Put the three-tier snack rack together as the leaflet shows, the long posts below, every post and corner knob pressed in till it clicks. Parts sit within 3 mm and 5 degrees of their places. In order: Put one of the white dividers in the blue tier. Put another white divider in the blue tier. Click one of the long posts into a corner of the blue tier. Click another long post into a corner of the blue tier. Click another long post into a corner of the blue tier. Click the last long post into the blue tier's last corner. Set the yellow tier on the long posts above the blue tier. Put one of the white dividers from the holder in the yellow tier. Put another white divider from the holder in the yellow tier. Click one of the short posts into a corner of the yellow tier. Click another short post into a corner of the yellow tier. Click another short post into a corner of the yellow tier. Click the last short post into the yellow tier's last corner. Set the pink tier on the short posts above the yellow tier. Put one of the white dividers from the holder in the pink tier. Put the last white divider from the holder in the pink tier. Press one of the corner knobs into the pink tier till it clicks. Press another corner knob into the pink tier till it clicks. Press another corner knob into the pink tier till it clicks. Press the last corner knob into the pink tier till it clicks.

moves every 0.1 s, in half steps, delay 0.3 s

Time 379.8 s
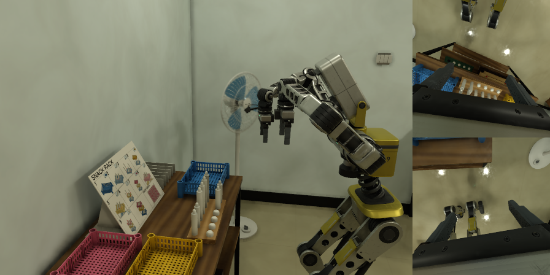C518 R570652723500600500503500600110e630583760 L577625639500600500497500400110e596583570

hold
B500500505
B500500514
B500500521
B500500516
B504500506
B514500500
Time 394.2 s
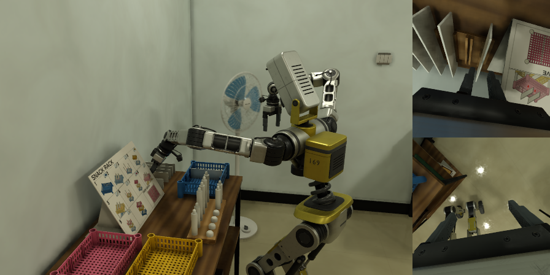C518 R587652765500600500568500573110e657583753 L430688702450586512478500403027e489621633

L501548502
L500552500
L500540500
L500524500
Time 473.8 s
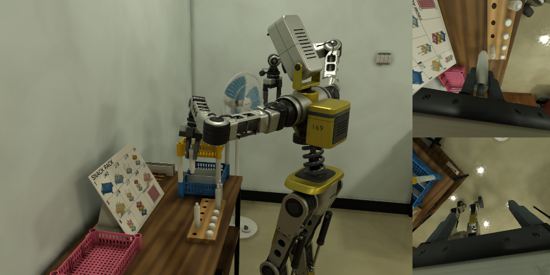C518 R586616764500600500568500574110e656547753 L483637629486595474588501453022e502592572

L531462592502514499500e466460590
L531464592502514499500e479440590
L531464592500514500500e490426591
L534464593500512500500e503420592
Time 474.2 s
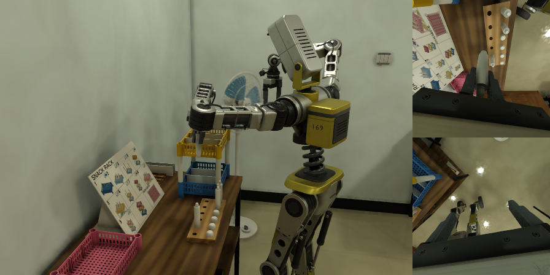C518 R586616764500600500568500574110e656547753 L490628650484595475583500445022e492584592

L534466593502512499500e510432591
L537468593502514499500e517442590
L537472593502514499500e524448590
L538476595501514502500e526464592
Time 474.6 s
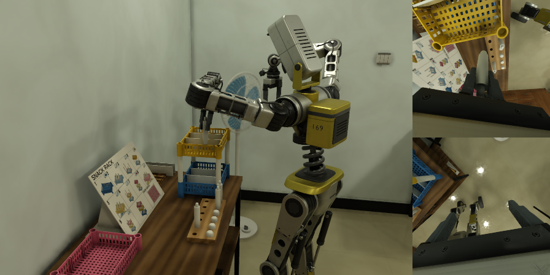C518 R586616764500600500568500574110e656547753 L498620670481595476577500437022e492568613

L538482595501514502500e527480593
L539490596502512499500e531490592
L539494596502512499500
L538502597501514502500
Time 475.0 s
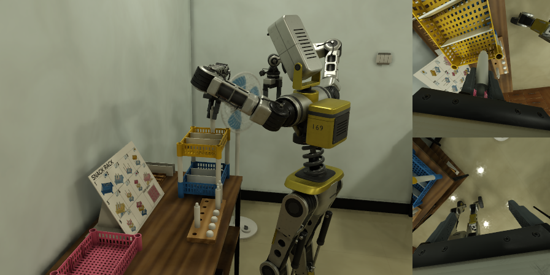C518 R586616764500600500568500574110e656547753 L506615691479595479570500429022e498559634

L538510597501514502500
L537520596502514499500
L535528594502514499500
L534534593501514502500
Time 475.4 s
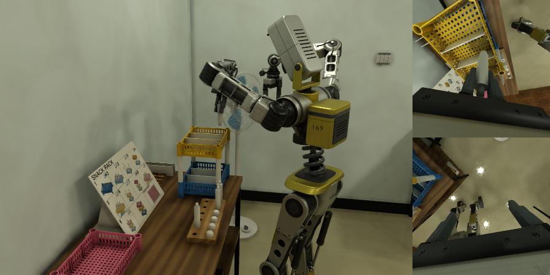C518 R586616764500600500568500574110e656547753 L515615713477595481563500422022e507560654

L531536585501514502500
L518526552
hold
hold
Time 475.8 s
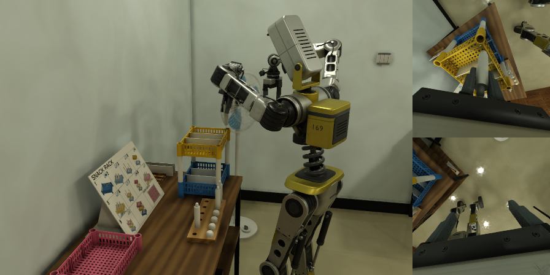C518 R586616764500600500568500574110e656547753 L523622733475595483555499416022e519568672

hold
hold
hold
L500508500
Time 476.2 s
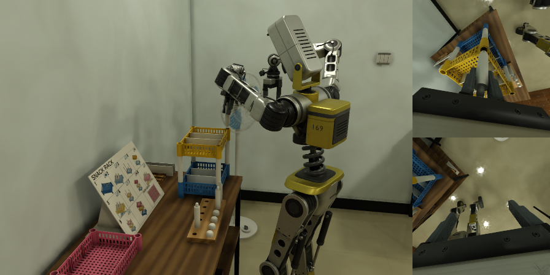C518 R586616764500600500568500574110e656547753 L524623735475596484554500416022e520569673

L500516500
L501522502
L500522500
L500524500
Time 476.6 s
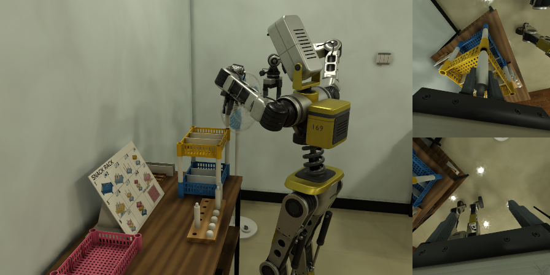C518 R586616764500600500568500574110e656547753 L524625735475596484554500416022e520569674

L500526500
L500526500
L500522500
L500522500
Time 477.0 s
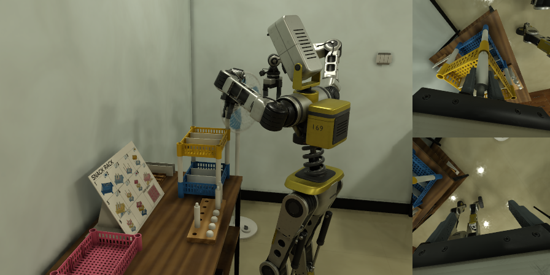C518 R586616764500600500568500574110e656547753 L524630735475595484554500416022e519572674

hold
hold
hold
L498510501
L498502501500500500524
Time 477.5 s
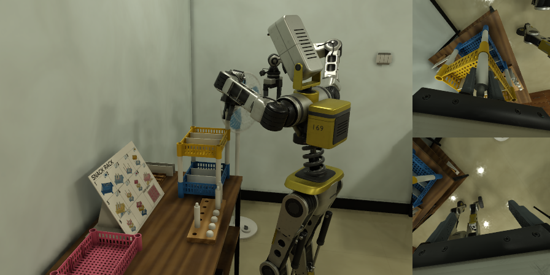C518 R586616764500600500568500574110e656547753 L524631735475595484554500416022e519572674

L500500500
L500498500
L500496500
L500490500
L500452500
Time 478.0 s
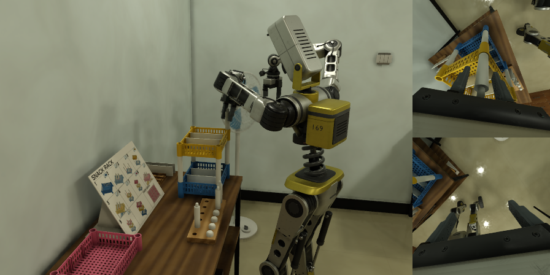C518 R586616764500600500568500574110e656548753 L524631735475595484554500416046e519572674

L496416495500502497500
L479424466501506492500
L458452434503512488500e438464424
L452478413503514485500e423476405
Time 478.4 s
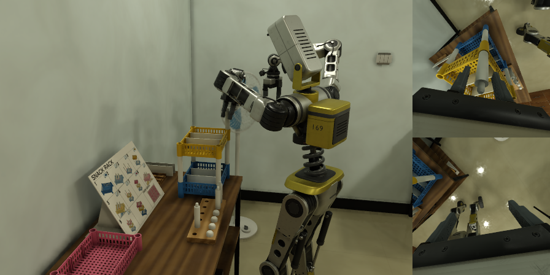C518 R586616764500600500568500574110e656547753 L524623735475596484554500416046e520568673

L458494404502514483500e424492399
L467508402502514483500
L471516401502514483500
L473524400502514483500
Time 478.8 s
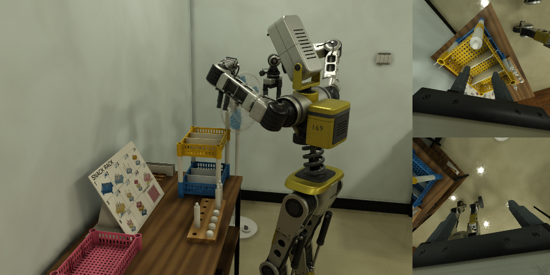C518 R586616764500600500568500574110e656547753 L515614720483598488546497411046e505563653

L475530400502514483500
L478534400502514483500
L481538401502514483500
L482542402501514484500e489538395
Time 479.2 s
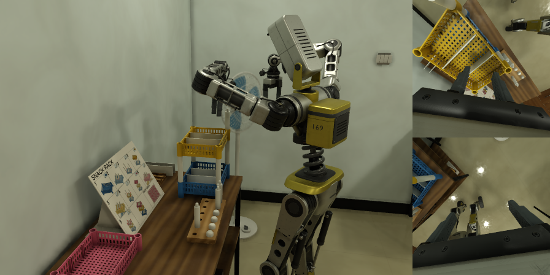C518 R586616764500600500568500574110e656547753 L509618698494600492535495407046e493568629

L482546405499514483500e498538397
L483548407501514482500
L483552410502514483500
L483556410503514485500
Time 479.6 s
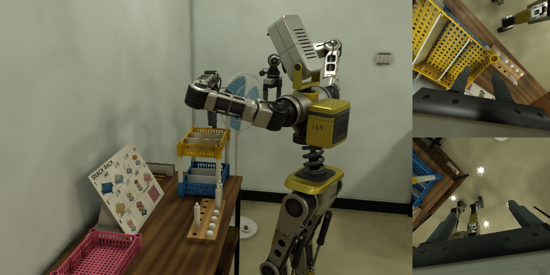C518 R586616764500600500568500574110e656547753 L504626676505600494524493403046e490577606

L484558411503514485500
L485558413501514484500
L485558415501514484500
L485558415502514483500
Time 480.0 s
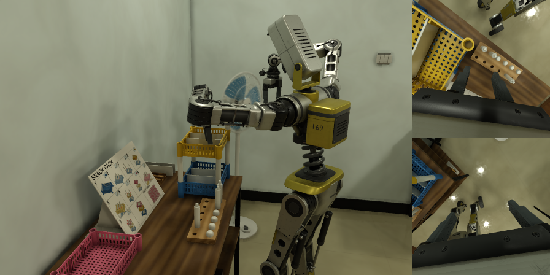C518 R586616764500600500568500574110e656547753 L500638656518598496513494401046e495587584

L485560413503514485500
L485560413503514485500
L485560415503514485500
L485560415502514486500
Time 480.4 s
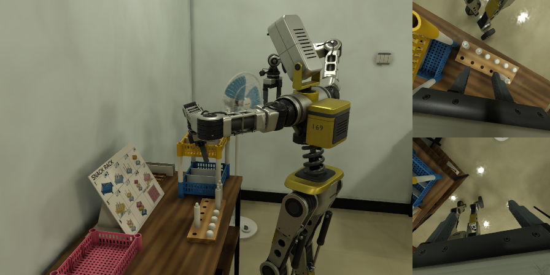C518 R586616764500600500568500574110e656547753 L497651637529595495501494400046e504594570

L485560413502514486500
L484560414503514485500
L487556421503514485500
L493534452501510492500
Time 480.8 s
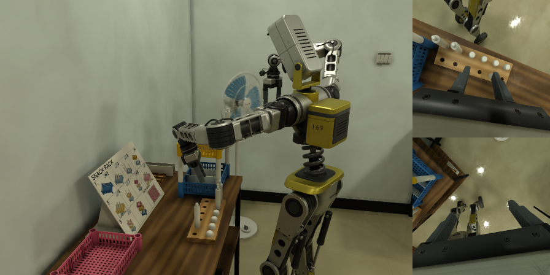C518 R586616764500600500568500574110e656547753 L493665618540591493490497401046e510596563

L496510485
hold
hold
hold
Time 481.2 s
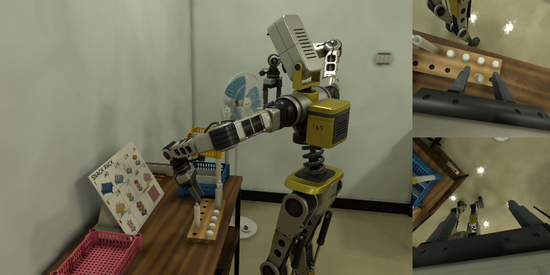C518 R586616764500600500568500574110e656547753 L491674604547588492482500402046e511596562

hold
hold
L498500501
hold
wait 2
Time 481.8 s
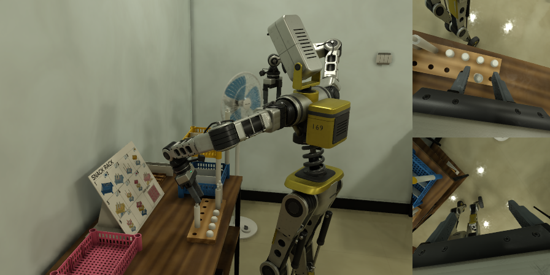C518 R586616764500600500568500574110e656547753 L491674604547588491482500402046e511596562

L503532500
L503566500
L500578500
L499572498
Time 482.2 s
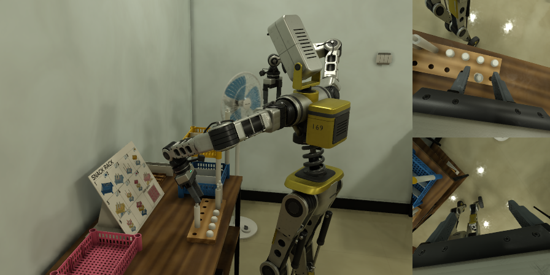C518 R586616764500600500568500574110e656547753 L491677605547588491482500402046e510596563

L500548500
L500522500
L500508500
hold
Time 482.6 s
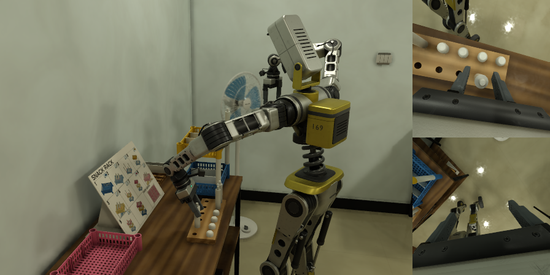C518 R586616764500600500568500574110e656547753 L491691605547588491482500402046e505598569

hold
L500498500500500500460
L500498500500500500460
L500500500500500500460
L500500500500500500477
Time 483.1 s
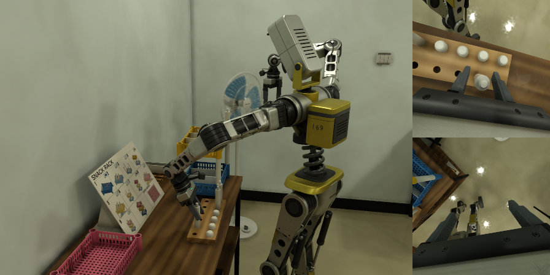C518 R586616764500600500568500574110e656547753 L491692605547588491482500402046e504599569

L500496500
L500474500
L501446504500498500500
L502428526500490500500
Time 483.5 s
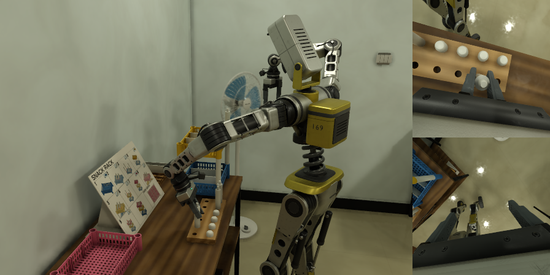C518 R586616764500600500568500574110e656547753 L491692605547588491482500402022e504598569

L503420549499482498500
L503416559499478498500
L502418562500478497500
L504418563502478499500
